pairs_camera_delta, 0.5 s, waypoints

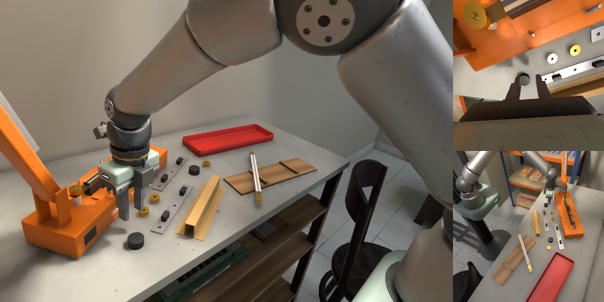R -196 120 588, -13 88 45, 50 -33 80, 30. Base. Camera 465, 13 -88 -45

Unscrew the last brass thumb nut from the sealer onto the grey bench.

position x=-80 y=-73 z=-19 rotation rx=-3.7 ry=+25.0 rz=+12.5 grip=+1 | base forward=+0 left=+0 turn_left=+0.0
